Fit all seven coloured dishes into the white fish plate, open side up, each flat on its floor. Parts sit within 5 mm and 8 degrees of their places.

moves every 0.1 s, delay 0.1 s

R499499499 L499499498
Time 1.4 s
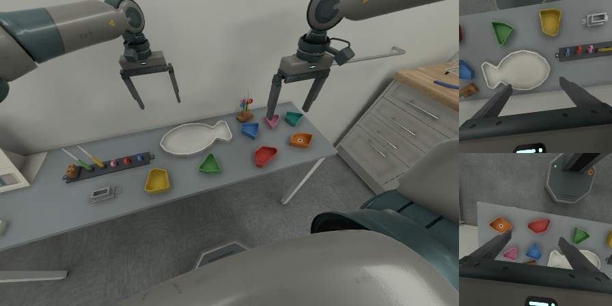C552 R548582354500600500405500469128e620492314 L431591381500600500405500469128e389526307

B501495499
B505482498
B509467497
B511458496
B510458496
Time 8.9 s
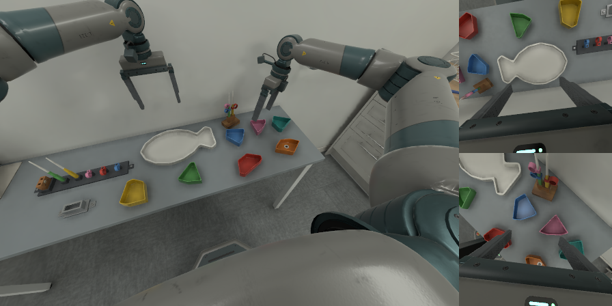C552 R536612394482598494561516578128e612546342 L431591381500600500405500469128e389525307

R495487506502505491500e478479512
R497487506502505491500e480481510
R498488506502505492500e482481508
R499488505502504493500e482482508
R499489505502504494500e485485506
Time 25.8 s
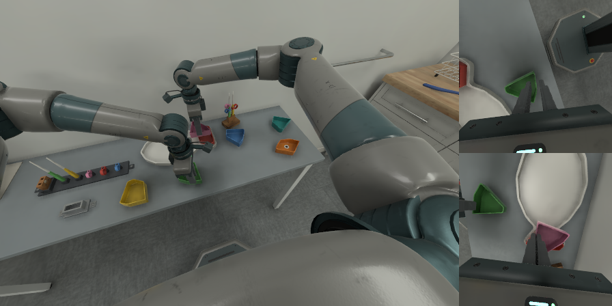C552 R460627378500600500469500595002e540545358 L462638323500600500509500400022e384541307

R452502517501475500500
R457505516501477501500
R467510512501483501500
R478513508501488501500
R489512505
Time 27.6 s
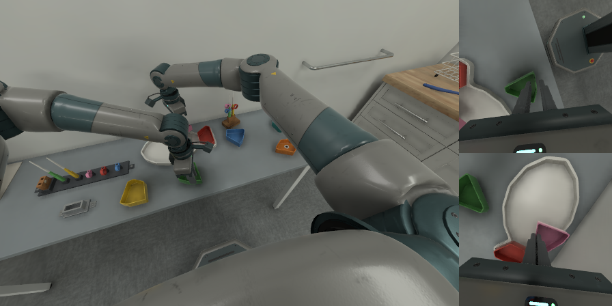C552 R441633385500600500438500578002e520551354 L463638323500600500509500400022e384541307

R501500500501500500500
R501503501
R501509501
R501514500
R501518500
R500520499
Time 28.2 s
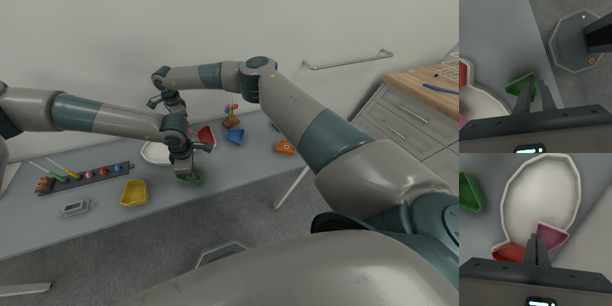C552 R441636385500600500438500578002e519553354 L463638323500600500509500400022e385541307

R501519499
R501516499 L500501500
R501510499 L501506500
R500506499500500500512 L501511500499499501500
L501516499
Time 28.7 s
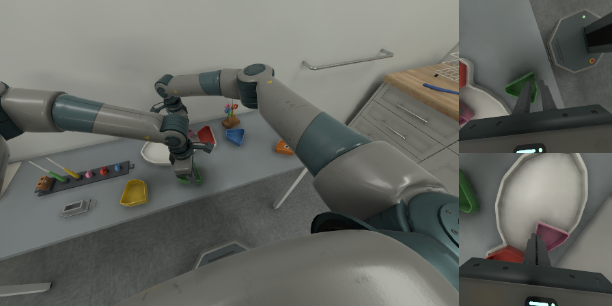C552 R441643386500600500438500578002e519557353 L463639323500600500509500400022e385542307

R501499499 L500518499
R501493499 L500516499
R502486499500500500508 L500511499501500500478
R505473499
R512463499500499500500
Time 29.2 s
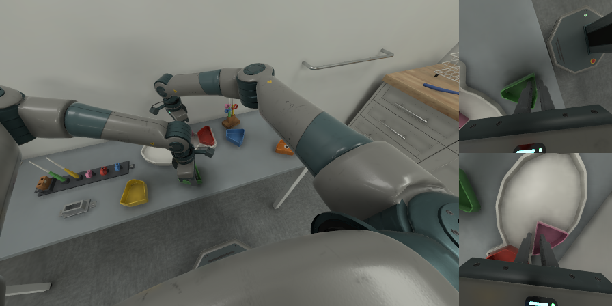C552 R442640385500600500438500578022e519555353 L463645323500600500510500401002e386546308

R528460499500496500500
R546465500500493500500 L501499499
R562475501500492500500 L501494499
R570485501500491500500e569486512 L501488499
R573492501499490500500e571490508 L501474500
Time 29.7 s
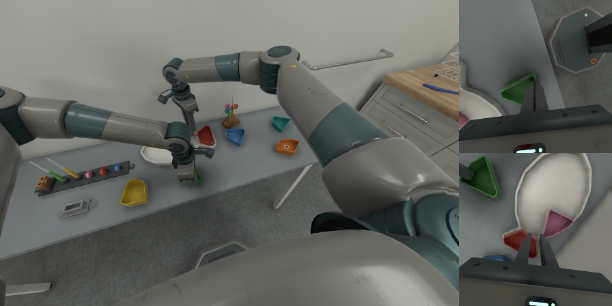C552 R456628386500600501433499574022e533548357 L463644323500600500510500400002e386546308

R574496502499490500500 L499463503500499500500
R574498504499490500500 L495459513500493500500
R574499506499490499500 L490461526500486500500
R573499509499490499500 L486471537500480500500e495484495
R572500512499490499500 L484481543500477500500e497490497
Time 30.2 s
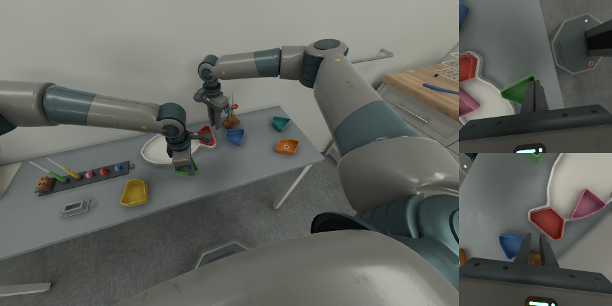C552 R485627388500600501423499564022e562545359 L460631328500600500519500402002e383538306

R572499515500489499500 L483490544500476500500e501496500
R571499517500489499500 L483495545501476500500
R570499520500490499500 L483498545501476500500
R569499523500490500500 L483501545501476501500
R568499526500490500500e538501487 L483503542501477501500
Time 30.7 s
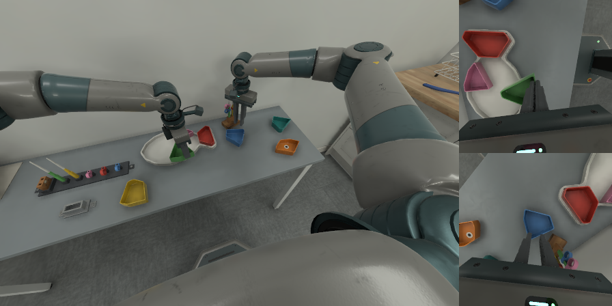C552 R516627396500600501414500551022e589545353 L453628348500600499553499415002e383537306

R567499528500490500500 L484506538501479501500
R565498530500490499500 L488509529501484500500
R564499532500490499500 L491512519501489500500
R563501534500490499500 L495511510
R562505534501490499500 L497508504
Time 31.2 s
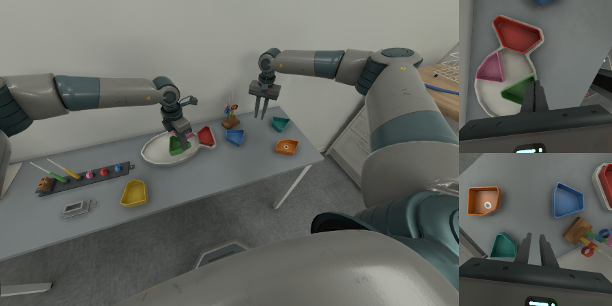C552 R542628408500600500407500538022e602547348 L449632359500600499570500428002e386541308

R557513531501491500500 L499505500
R549520527501493500500
R533524518501495499500
R519523510501497499500
R508515504
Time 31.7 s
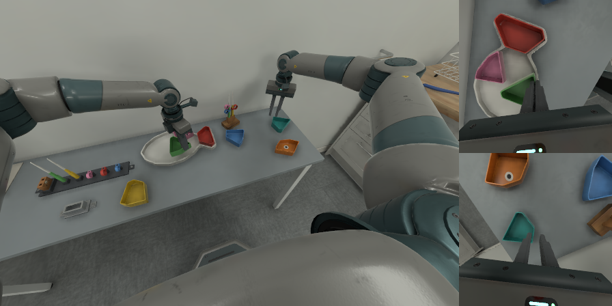C552 R560636418500600500404500529022e604551346 L449634360500600500570500429002e386542308

hold
hold
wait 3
R499499499
R498499498 L498499499
R497499498
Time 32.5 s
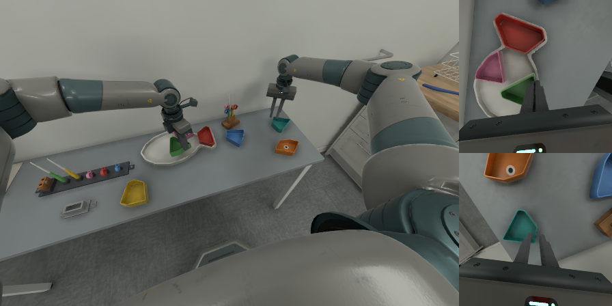C552 R561638419500600501404500528022e604553346 L449634360500600500570500429002e386542308

hold
hold
hold
hold
R500505498 L500500498
R500511498 L500502498
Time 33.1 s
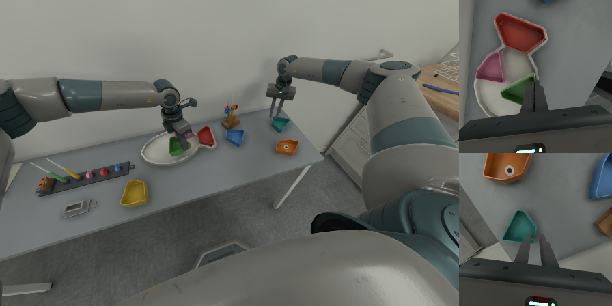C552 R561638419500600501404500528022e604553346 L448634360500600500570500429002e386542308

R500517498499500500500 L500508498
R499519498 L500513498
R499515499 L499518499
R499510499500500500478 L499520499
L499519498
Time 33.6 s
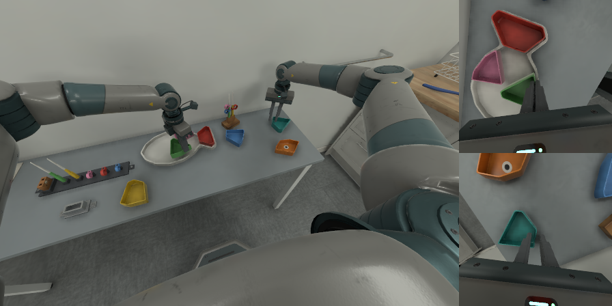C552 R560645418500600499404500528020e603556347 L448639360500600500570500429002e386545308

L500516498
L500511499501500500500
R500499498 L500507499501500500512
R500494498
R500486498e499492501 L499499499
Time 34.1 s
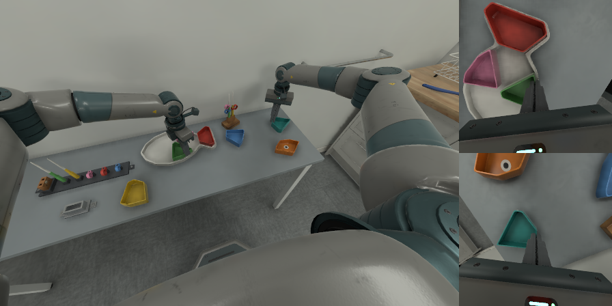C552 R561645419500600499404500528002e603556347 L449644360500600500570500429014e386548308

R499470498e499492502 L499493499e501496500
R497456497500502500500e502478500 L498485498500500499508
R490448495500508500500 L496472494500497500500
R483450491500516500500 L493463489500493500500
R476458488500521500500 L487462482500487500500
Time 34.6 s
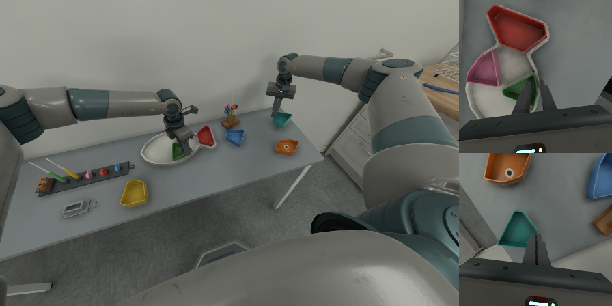C552 R560634418500600500405500531002e604550346 L448641359500600500570500429022e385545308

R473469486500524500500 L480469474500481500500
R472479486500525500500 L476478468499477500500e473481479
R472486486500526500500 L474485466499475500500
R472490486500526500500 L473491465499474499500
R472493486499526500500 L473494465500474500500
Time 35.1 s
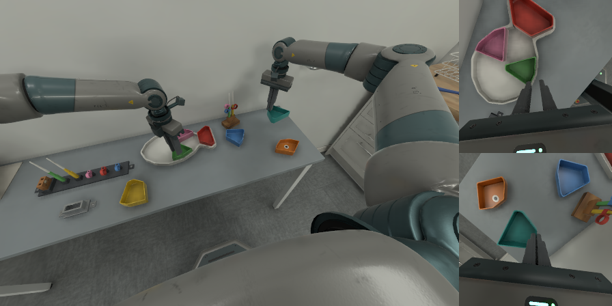C552 R549621413500600500422500562002e603543347 L440628349500600500588500452022e373535298

R472494486499526500500 L473497465500474500500
R471496485500526500500 L473498465500474500500
R471497485500526500500 L474499465499475500500
R472498486500526500500 L474500465499475500500
R472498486500526500500 L474501464499474500500
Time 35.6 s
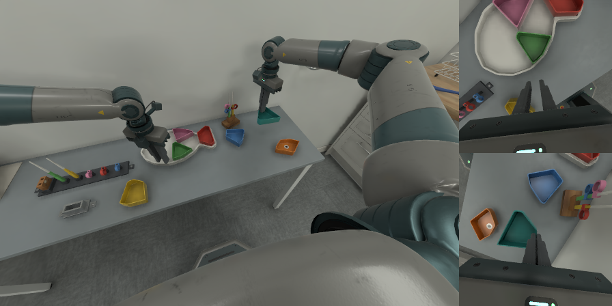C552 R538620408500600500449500586002e598542349 L429627335500600501599500486022e362534287

R472498486500526500500e483496507 L473503464500474500500e474499469
R471498486500526500500 L473505465500474500500
R472498486500526500500 L474508466500475500500
R472499485500526500500 L475513467499476500500
R472499486500526500500 L478518470499478500500
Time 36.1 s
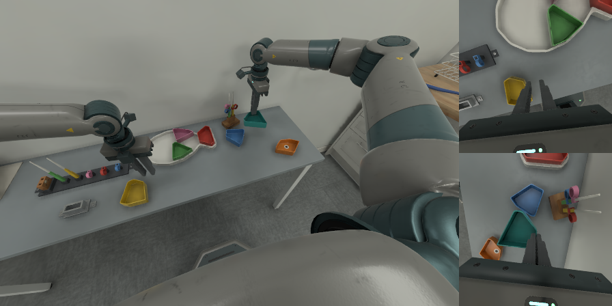C552 R526620403500600500483500599002e593540352 L419630322500600501598500521022e351535275

R472499486500526501500 L484522477499483500500
R472499486500526501500 L490522485500489500500
R473499486500526500500 L495516492
R473499486500526500500
R472499486500526500500
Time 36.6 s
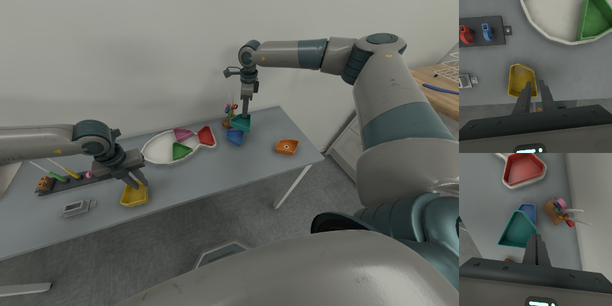C552 R515620398500600500519500598002e587540354 L413637315500600500592500540022e348540270

R472499486500526500500e478497506
R472499486500526500500e479496505
R473499486500526500500e478496505
R473499486500526501500
R473498486500526501500
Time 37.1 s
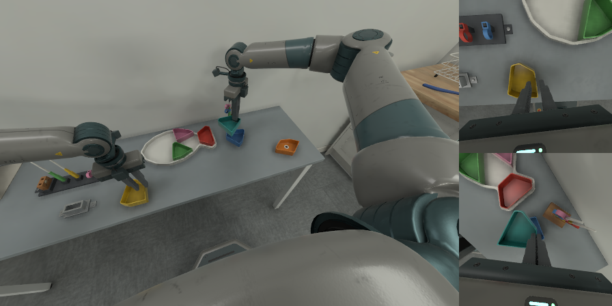C552 R504620393500600500553500585002e579538356 L413638315500600500592500540022e348540270

R472498486500526501500
R472498486500526500500
R472499486500526500500
R473499486500526500500
R473499486500526500500
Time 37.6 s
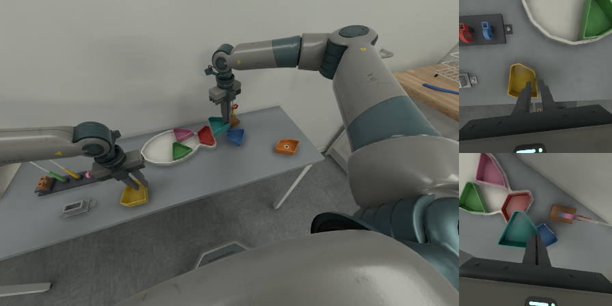C552 R493620388500600500580500560002e570537358 L413638315500600500592500540022e348540270

R473499486500526500500
R473499486500526500500
R473499486500526501500
R473499486500526501500e472497502
R473499486500526501500
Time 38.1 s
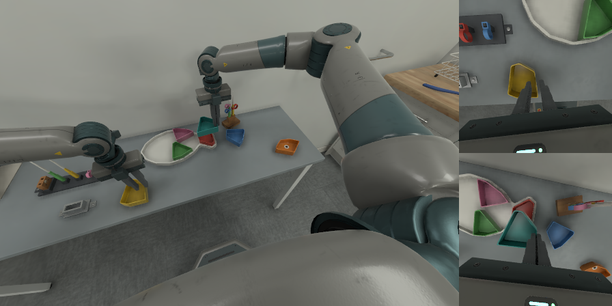C552 R483620383500600500595500531002e563537358 L413638315500600500592500540022e348540270

R473500487500526500500
R473501487500525500500
R474502487500525500500
R475503487500523500500
R478505488500521501500
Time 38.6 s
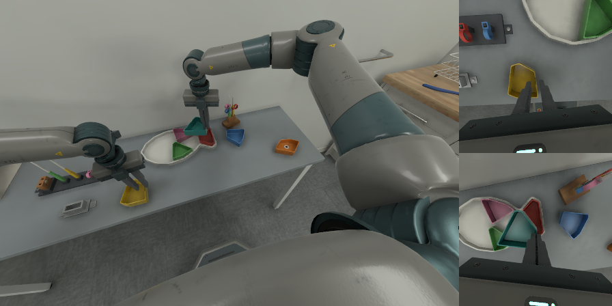C552 R471621378500600500600500492002e551536359 L413638315500600500592500540022e348540270

R480506489500519501500
R483506491500517501500
R487505493500514500500
R491503495500509500500
hold
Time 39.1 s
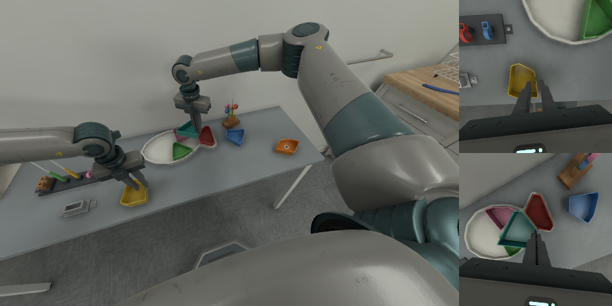C552 R463623374500600500595500468002e544537358 L413638315500600500592500540022e348540270

hold
hold
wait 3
R503499499 L502499500
hold
hold
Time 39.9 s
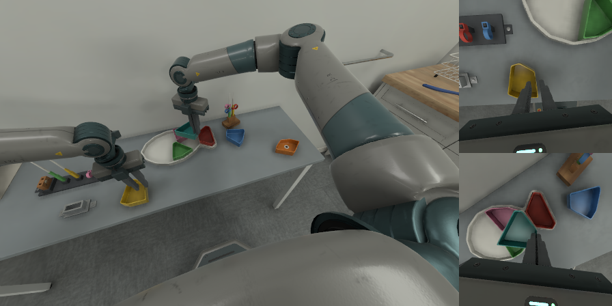C552 R463624374500600500594500466002e544537358 L414638315500600500592500540022e348540270

hold
hold
R498502499501504500500
R494506498501508500500
R490512496501511500500
R489515495500511500500
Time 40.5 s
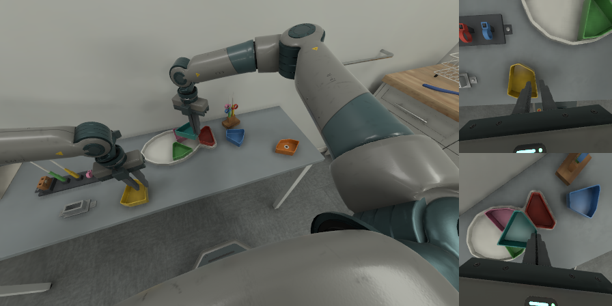C552 R461625374500600500592500461002e543538358 L414638315500600500592500540022e348540270

R491518495500509500500
R494518497500506501500
R497515498
R499510498 L502499499
hold
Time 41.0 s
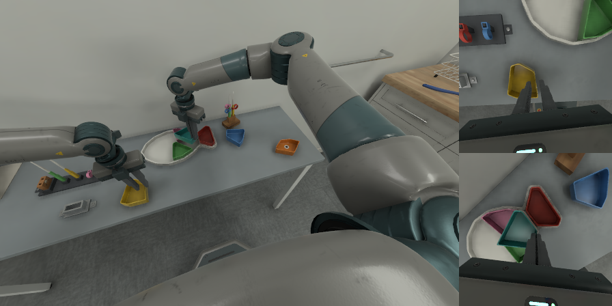C552 R458632373500600500588500452002e540542358 L414638315500600500592500540022e348540270

hold
hold
hold
R501501499 L501505500
R501503499 L500511500e503505505
R501509499500500499500 L500517500
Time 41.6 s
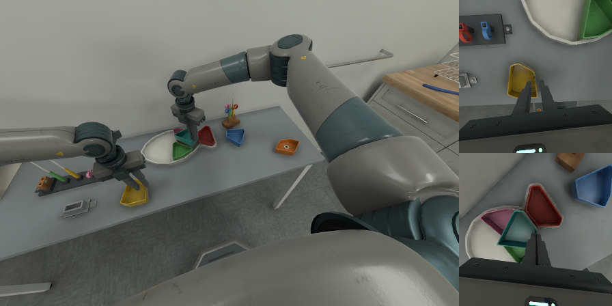C552 R458633373500600500588500452002e539543358 L414639315500600500592500540022e348541270

R501514499 L500519500
R501518499 L501516499
R501520499 L501511499500500500478
R501519499
R501516499
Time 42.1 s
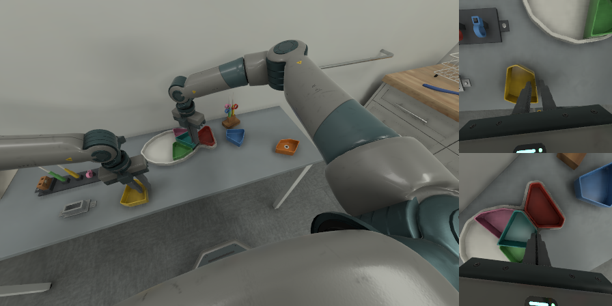C552 R458640372501600500588499452002e538547358 L414645315500600500592500540004e349544271

R501511500 L501499499
R501507500500500501512 L501498499
L501494499
R501499499 L501486499
R501493499 L501472501500502501500
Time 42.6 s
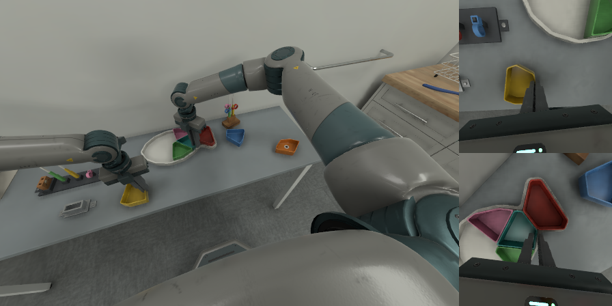C552 R458644372500600500588500452014e538549358 L414645315500600500592500540002e349543271

R502486499500499500508 L501461503500504501500
R507474499500497500500e505484501 L501462507499511501500e504476502
R513466498500494500500e512476501 L501469513499517500500e505479504
R526465497500489500500e526477502 L501479517499522500500
R539470495500483500500e539479502 L501486519500525500500
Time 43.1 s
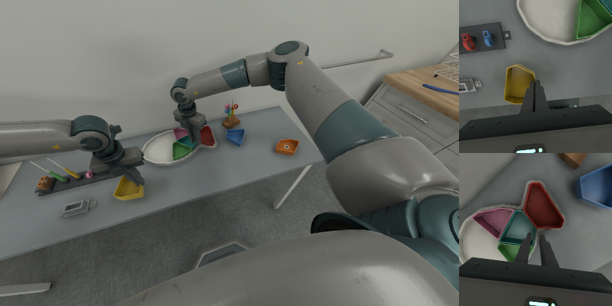C552 R460636372500600500590500456022e542542359 L414632318500600500596500528002e350535271

R548478495500478500500 L500490520501526500500
R552484494500476500500 L501492520501526500500
R553490494500475500500 L500494519500525500500
R553493494499476499500 L500495519500525500500
R553495494499476499500 L500496519500525500500
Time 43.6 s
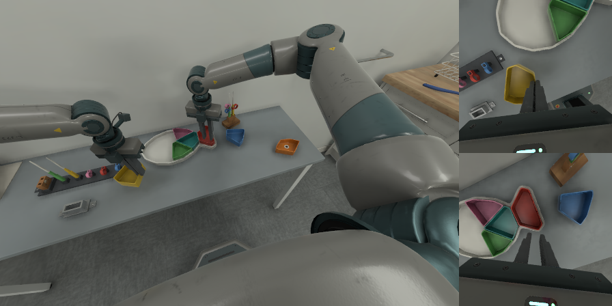C552 R479628370500600501599500485022e562537359 L413629326500600500600500493002e352534275

R553496494499476499500 L500496520501526501500
R554498494500475500500 L500497519501526501500
R554499494500475500500 L500497519501526501500e509501513
R553499494500475500500 L500498519500525500500e509501513
R552499494500475499500 L500498520500525500500e509501513
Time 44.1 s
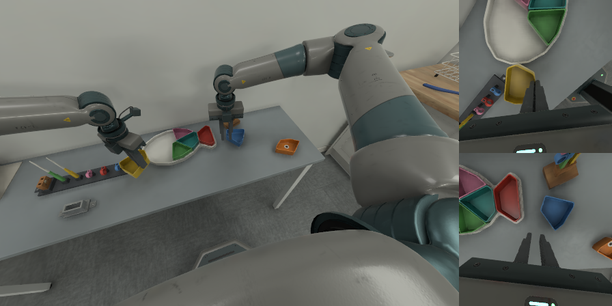C552 R500628368500600501598500519022e583537355 L413628334500600500591500458002e355534279

R553499494499476499500 L499499520500525500500e509501512
R553499494499476499500 L499499520501526500500
R553499494499476500500 L499499519501526500500
R552499494500475500500e546501478 L500498519501526500500
R552499494500475500500 L499498519500525500500
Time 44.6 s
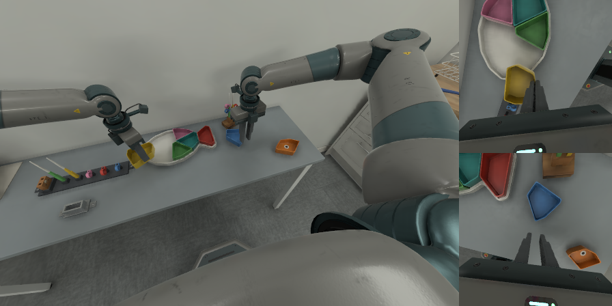C552 R521627366500600500586500551022e603538347 L412628342500600500570500429002e358535283

R552499493500475500500 L500499519500525500500
R552500494500476499500 L499499519500525500500
R552501494500476499500 L499499519501526500500
R552502494500475499500 L499499519501526500500
R552503493500475500500 L499499519501526501500
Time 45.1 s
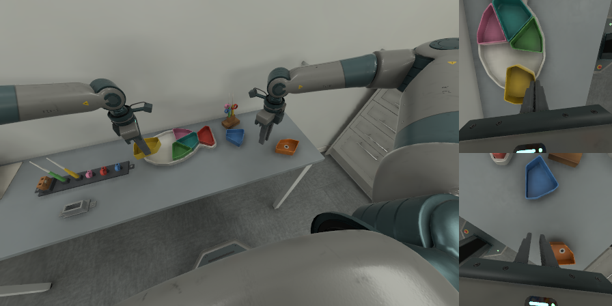C552 R541628364500600500564500577022e621540335 L412628350500600500541500409002e361537287

R553505493500475500500e538507466 L499499519500525501500
R552508493500476500500 L499499519500525501500
R549513494500477499500 L499499519500525500500
R543517495500479499500 L499500519501526500500
R532520496500485499500 L498500519501526500500
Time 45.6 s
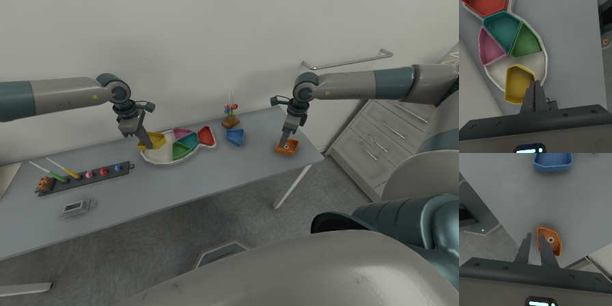C552 R562631362500600500535500594022e636544321 L412628358500600499507500400002e365539292

R520519497500490499500 L498500519501526500500
R510514498 L498500519500525500500
L498501519500525500500e514503513
L499501519500525500500e515505514
L499501519501526500500e514506513
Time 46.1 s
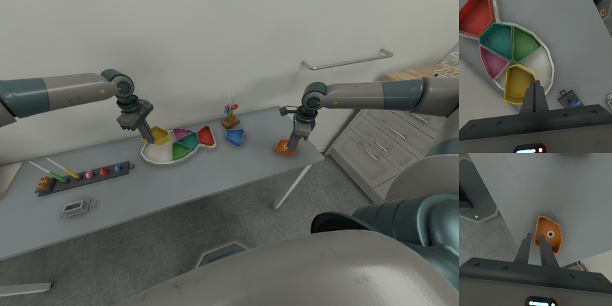C552 R569638361500600500524500597022e638546318 L411628366500600499471499404002e369541296

L499501519501526500500e514509513
L499502519501525500500e514508512
L499503518501524500500
L499505516501522500500
L499507512500518500500
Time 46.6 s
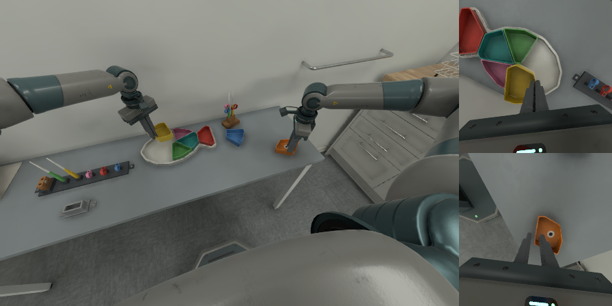C552 R569638361501600500524500597022e638546318 L411630374500600500440500420002e374543300

L499508508500512500500
L499508504500507500500
L499507502
L499504500
hold
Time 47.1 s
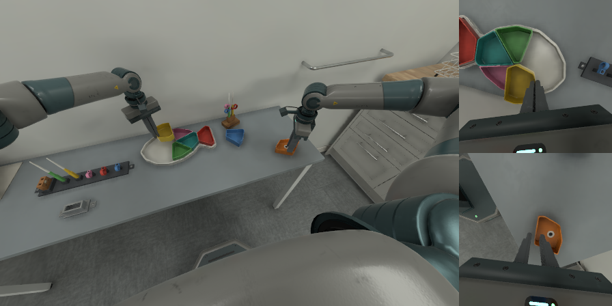C552 R569638361501600500524500597022e638546318 L411633378500600500429500429002e376546302

hold
hold
hold
R499499499
R498499499 L498499498
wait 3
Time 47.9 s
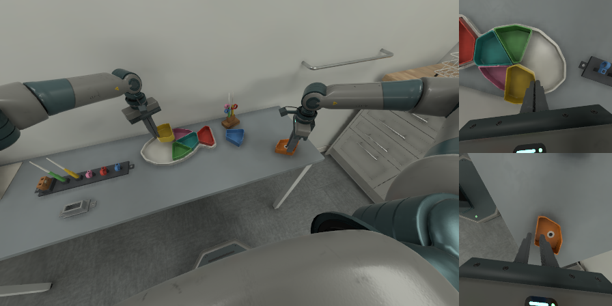C552 R568638361501600500524500597022e638546318 L411633378500600500429500430002e376546302

hold
R499504499500500501500 L499500498
R499510499 L498502498501501500500
R499516499 L498508498
R500518499 L499513499
R500515499 L500518499
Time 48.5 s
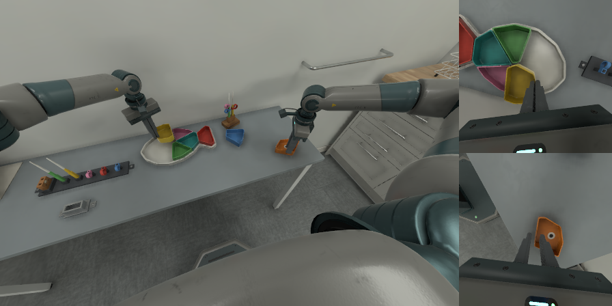C552 R568641361500600500524500597022e637547319 L410635377500600500428500430002e376547302

R500511499500500500478 L500520499
L500519499
R499501499 L500516499
L500511499
R499498499 L500507499500500500512
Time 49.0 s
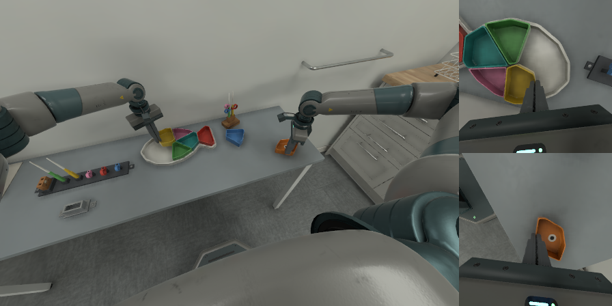C552 R568645362500600500524500597002e637548320 L411642378500600500428500430002e376551302

R499494499
R499486499 L500499499
R497472499500499500500e499489500 L500493499
R491461499500498500500 L499486498500500500508
R473459499500494500500 L497475498
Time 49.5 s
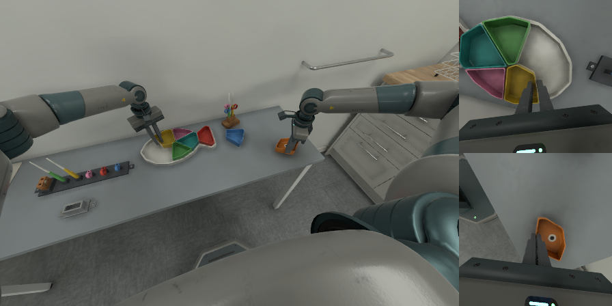C552 R568642361499600500524500597002e637547319 L411643377500600500428500430014e377552302

R454466499500489500500 L492465496500500500526
R438476499500485499500 L480457493
R429483500500483499500e446484550 L467454488500500499526
R426489500500482500500e441485549 L454457483e472476475
R425491499500482501500e438487546 L447462480500500500527
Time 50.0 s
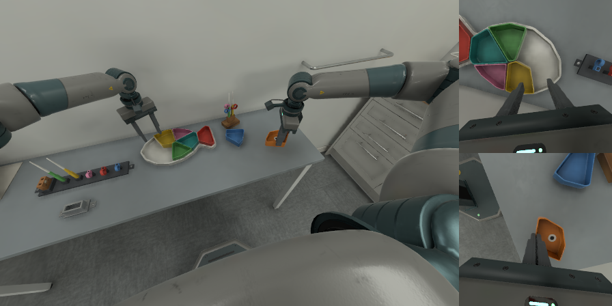C552 R548629362500600500507500600002e622539334 L404628375500600500428500430074e370543297

R425494499500482501500e435490543 L442467478
R425496499500482501500 L440472478500499500526
R425497499500482501500 L438474478
R425498499501482501500 L438476477
R425498500501482501500 L438475477
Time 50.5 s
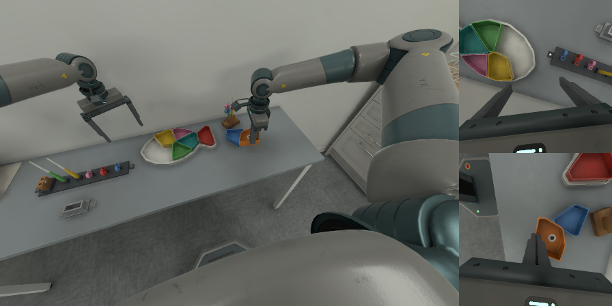C552 R521628363500600499484501599002e602537347 L383617369500600501429501430128e360538286

R425499499501482501500e426500524 L439475477
R425499499500482501500e426499519 L442477479
R426498499501482501500 L448479481e489492482
R426499500501482500500 L459483485e493495488
R427498500501482501500 L471487488
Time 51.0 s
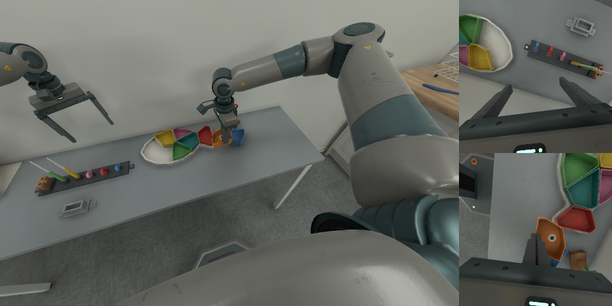C552 R489627363500600499458501591002e567535358 L358607360501600501429501430128e351534273

R427499500500481501500 L483492493
R427499500500482501500
R426499500501482501500
R426499500501482501500
R427500499501482501500
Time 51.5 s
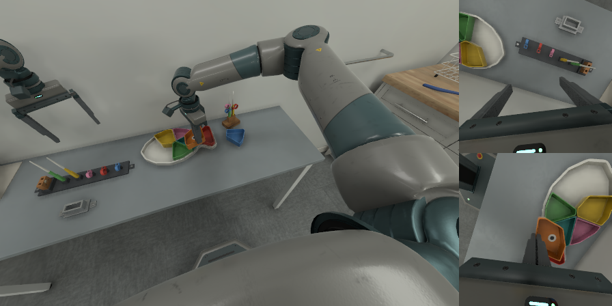C552 R462627364500600499438501579002e544538358 L352605358500600501429501430128e350533272

R427500499501482501500
R427500500501482501500
R428502500501482501500
R431503501501483501500
R438505500501484501500
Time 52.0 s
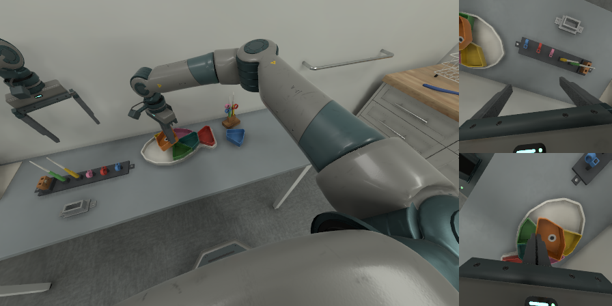C552 R429628364501600499419501559002e509545349 L352605358500600500429501430128e351533272

R452508500501488501500
R468509500502492501500
R484509500 L502498499
R494507501501498501500
hold
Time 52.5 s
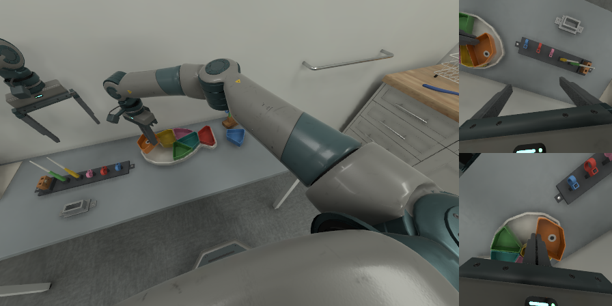C552 R413631364500600500412500547002e494550341 L352605358500600500429501430128e351533272

hold
hold
hold
R502499499
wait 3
R503499499 L503498499
